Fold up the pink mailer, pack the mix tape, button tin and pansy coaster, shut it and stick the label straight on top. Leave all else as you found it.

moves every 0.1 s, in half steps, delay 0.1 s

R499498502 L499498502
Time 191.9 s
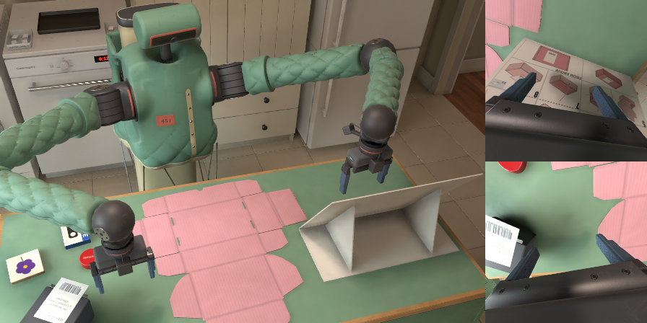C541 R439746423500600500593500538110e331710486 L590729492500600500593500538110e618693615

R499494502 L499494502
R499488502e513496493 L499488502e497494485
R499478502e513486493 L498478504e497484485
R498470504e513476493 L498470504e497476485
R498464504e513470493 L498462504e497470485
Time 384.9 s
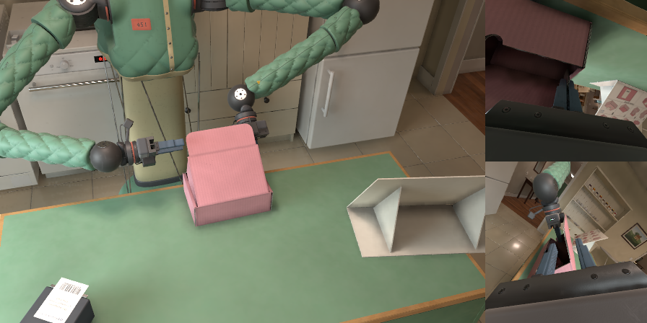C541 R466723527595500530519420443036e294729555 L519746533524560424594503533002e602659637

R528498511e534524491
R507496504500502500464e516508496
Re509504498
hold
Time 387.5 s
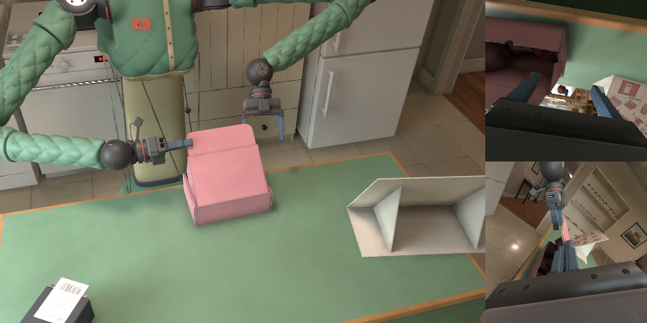C541 R471723529596500529517420442002e300735555 L527733547506573431599501510102e611652666

L516456496530544503500e494458513
L503456490532544503500e494482486
L482448478537550503500e493504448
L462446466539554503500e484510406
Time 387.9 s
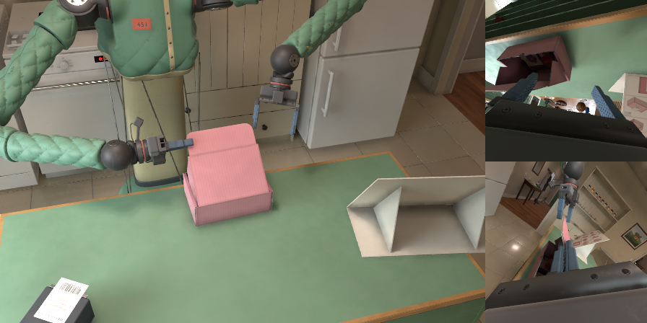C541 R471722529595500530518420442002e300735555 L531724548485586451597505478105e611646674

L452444458541558504500e470490376
L441442453544564505500e450472347
L430442450546568506500e432470329
L417468448543562504500e417482323
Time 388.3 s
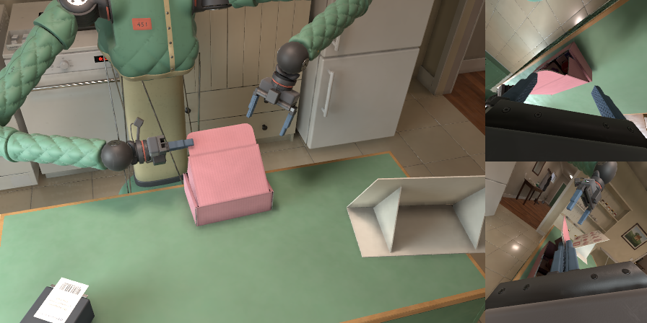C541 R472723529595500530518420443002e300735555 L523713539469594489580520443105e606644652

L410498446539556503500e405498323
L403522446535550502500e396518327
L400532445532546503500e385530334
L402538450529542502500e380538349
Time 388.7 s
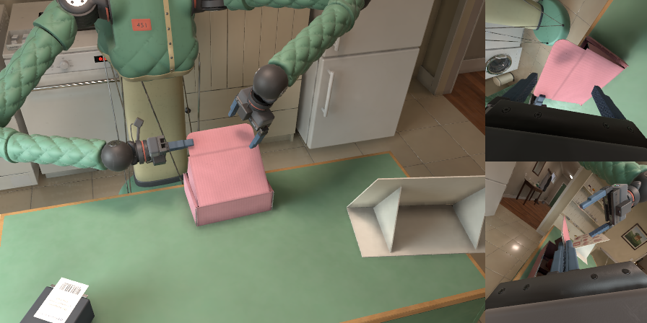C541 R472723529595500530518420443002e301735555 L504711527470590531549543424105e587642617

L407540455527540502500e378546365
L425542478520532502500e401550397
L455544505512518502500e444540443
L481546528
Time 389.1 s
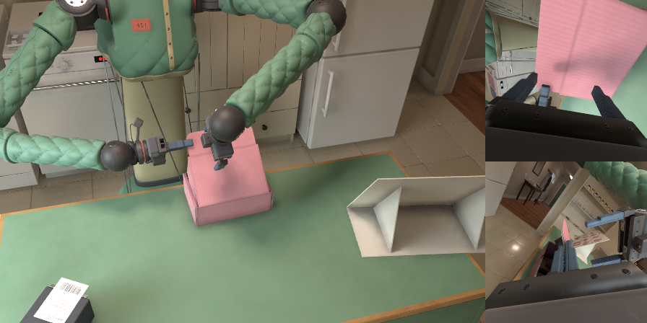C541 R471723529595499530518420442002e301735555 L484720517481581556526559423105e565649591

L491546537
R502502507483500495500 L497536530490500497500
R499512510456500487500e512538516 L496524520479500494497
R497518510435500479500e516552524 L497516511469500491500e509482511
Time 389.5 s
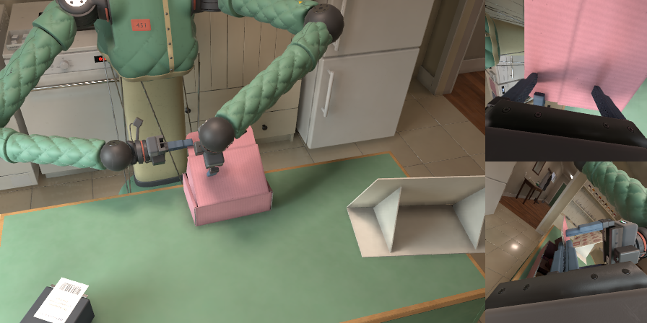C541 R471723529595500530517417446002e300736555 L481730523483581556524559422105e565653590

R498522508426502476500 L497516510464500489500
R501522504421502476500 L500518508462500489492
R504522501421502476500 L503518505464500489488
R505522497422502475500e533560529 L504520499464500489500e507484511
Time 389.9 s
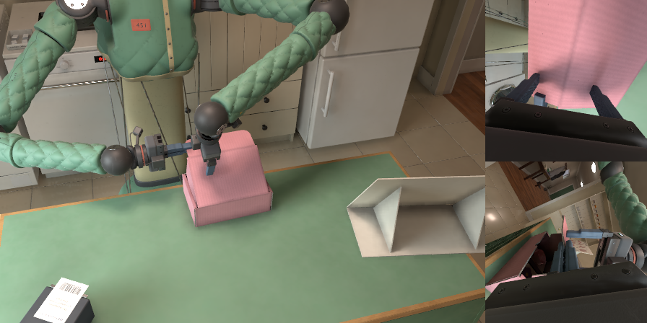C541 R470729531595500530502400494002e302747562 L480733524490593534528536411097e569647595

R506522493422502475500e536556527 L505522497464500489490
R507518492424502475500e538554526 L503518497464500489500
R507514490427500478500 L506520495466500490491
R508512486430500477500 L506518495467500490500
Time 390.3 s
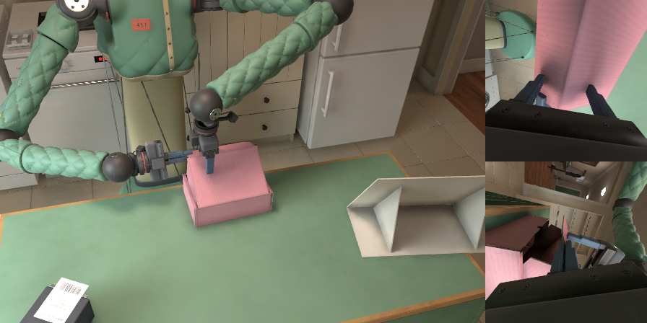C541 R471735530595500530485413547002e307758568 L481736523497600509530509405082e572642599

R508508488439502480500 L506516493471502491500
R507502492458502487500 L504512495481502494500
L502506499490500497508
R502490507510500503500e503490489 L501500504504500501500
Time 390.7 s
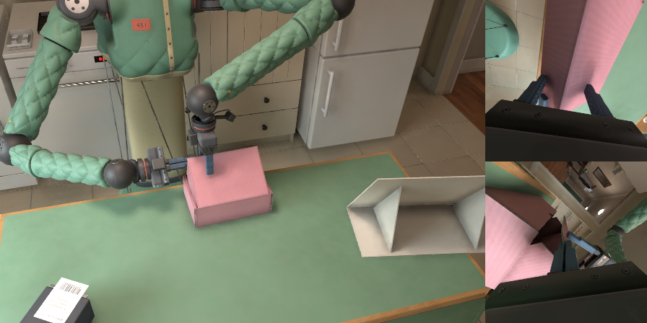C541 R472738526595500530475443579002e313767573 L481738521503599489529489405074e573639601

R498486514538500511500e489476482 L499496510517500505511
R497480518559500518500e482468478 L498488512527500508500
R494478519566498522500e481462473 L499484510533498510505
R495476515565498521500e483462472 L499484510531500509500
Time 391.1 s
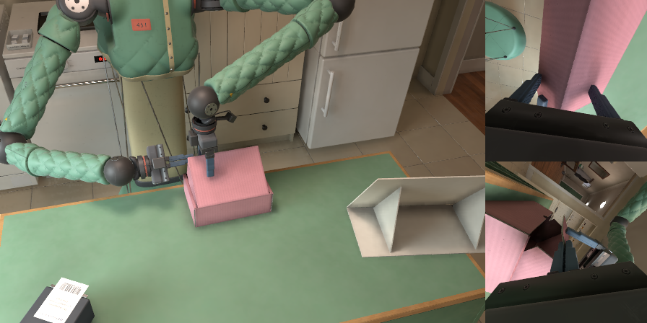C541 R471736528596499529480424562002e310762570 L481738522500600500529500404093e572641600

R496478513559498520522e487462473 L500486508529500509500
R497484510542498513500e496474480 L500492506519500506500
R498490506519498506500e503490489 L501498504508500502500
Re510502495
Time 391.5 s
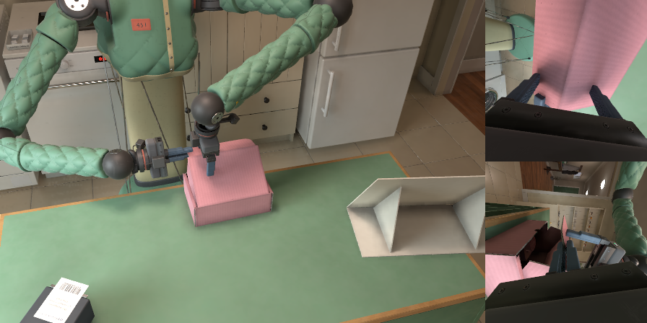C541 R471732530596499529491404526016e305754566 L481735524494598520529521406096e571644598

hold
R473498492
R428500476499500502476
R408506452501502511500 L499498502
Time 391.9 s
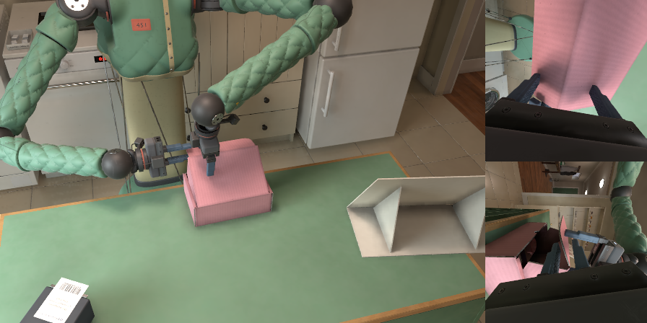C541 R468732530595500530492403524024e303754566 L481735524494598520528521407096e571644597

R422514426504502522500e459444484
R452522404507502531500e489432455
R479532396508504536500e518438441
R505538393509504534500e547454435
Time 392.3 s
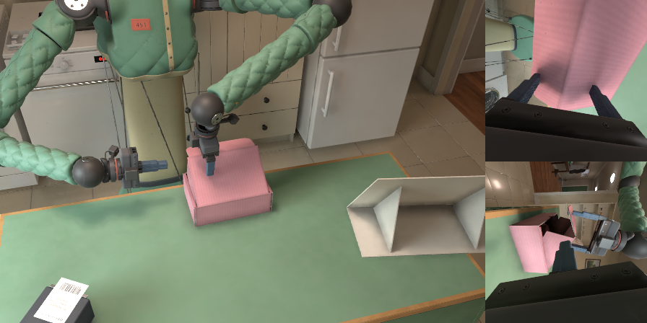C541 R452735514595512529506403521000e293743565 L480735524494598520529521407096e571644597

R527542391507504531500e573466430
R540544393506504529500e590476431
R546546395505504526500e600476432
R552542417504504522500
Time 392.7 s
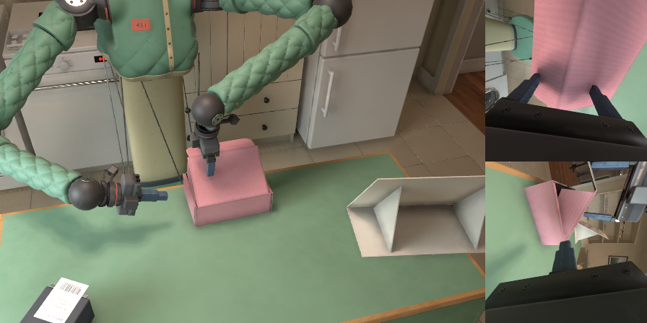C541 R456745491591532528528405515000e305734552 L481735524494598521529521407096e571644597

R561536451502502515500
R570534488499502510500
R579530515
R579522530
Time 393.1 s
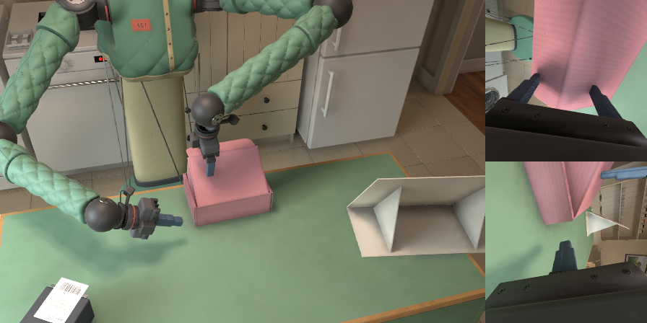C541 R468754478587542528540409513000e321732543 L481735524494598521529521407096e571644597

R575510535e560514489
R569502535e554506487
R562498537e551508490
R545496537e539510495
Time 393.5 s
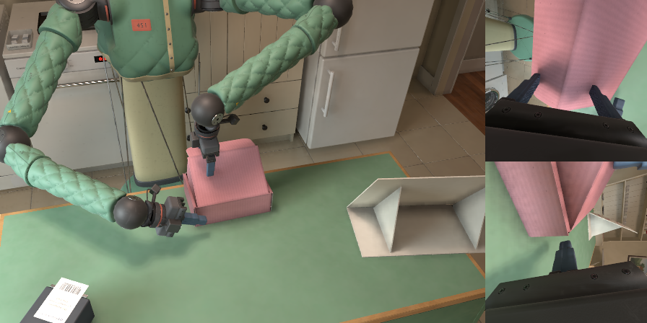C541 R484757485587542527540409513000e331735541 L481735524494598520529521407096e571644597

R523496534e521508500
R503496524
hold
R499498504
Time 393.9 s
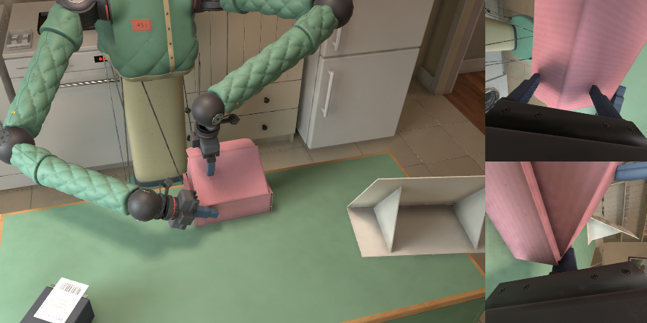C541 R490757491587542527540409513000e333735541 L481735524494598520529521407096e571644597

hold
hold
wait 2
R503496503
hold
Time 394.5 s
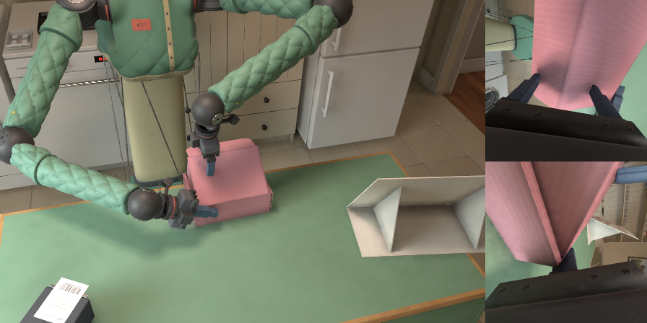C541 R490757491587542527540409513000e333735541 L481735524494598520529521407096e571644597

hold
hold
L500504500489500497494
L501508498475500493485
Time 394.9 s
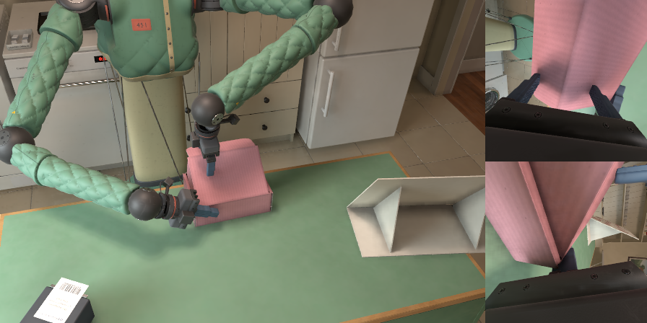C541 R491757491587542527540409513000e333735541 L481735524494598520529521407096e571644597

L503508497469500491500e499488504
L504508493469500491491e496488501
L505508489469500491500e499492502
L505508489469500491491e498496499
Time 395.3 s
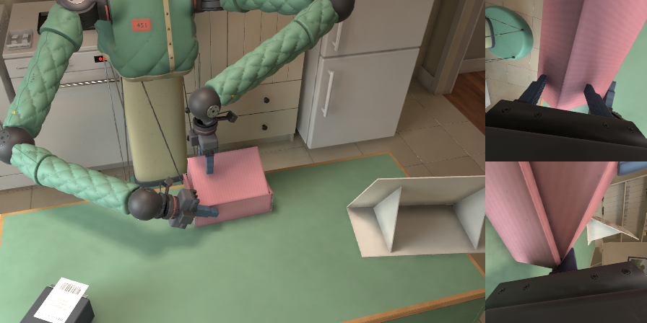C541 R490757491587542527540409513000e333735541 L481738522500600501529501404073e572640600

L505510491471500491500e495498496
L504510493471500491495
L504510495471500491500
L501512498473500492500
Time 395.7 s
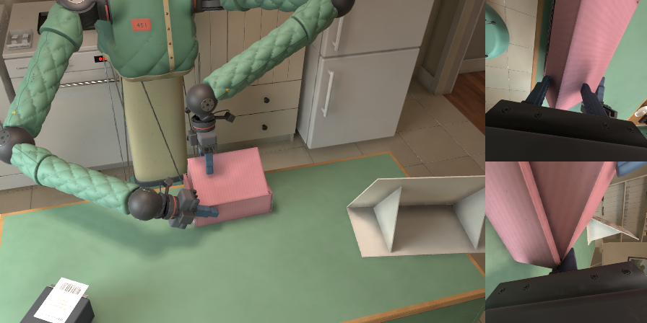C541 R491757491587542527540409513000e333735541 L482740520506598480529479406060e572637601

L501516502476500491500
L501518504480500492500
L500516506481500494500e491516487
L500516506483500495503e491516487
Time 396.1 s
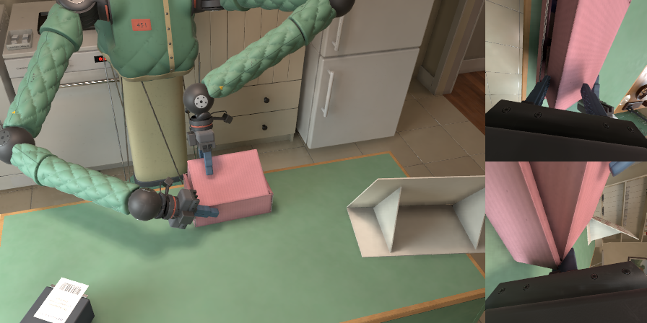C541 R491757491587542527540409513000e333735541 L482743520512593464527462411060e572637601

L500514506487500496500e493520488
L498514506490498497508e495518488
L497508510502498501500
L498504514515500505504
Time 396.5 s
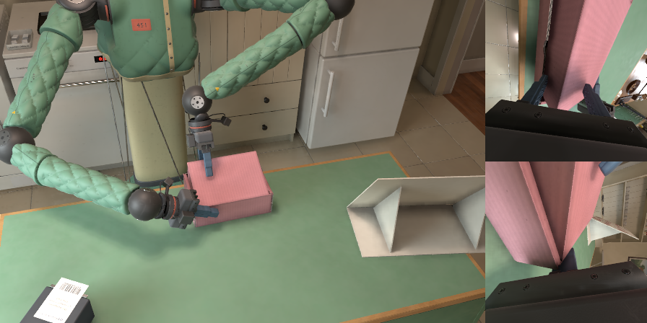C541 R491757491587542527540409513000e333735541 L481746522514588456526453415068e572638600

L497504516533500510500
L497502518546500514500
L496504513550500515500
L497506511543500515500
